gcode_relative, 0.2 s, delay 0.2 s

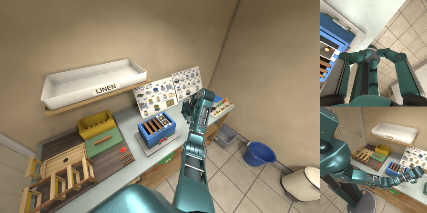R 499 342 1078, 9 -3 -100, 16 -99 5, 17, tips 0 -16 152, 14 8 153, -15 9 152. Base. Head 55 42. Camera 78 69 1615, 43 61 -67, 82 -57 0

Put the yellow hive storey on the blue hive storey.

G91 G1 X-0.1 Y-0.1 Z-18.6 A0.0 B0.0 C0.0 S17.0
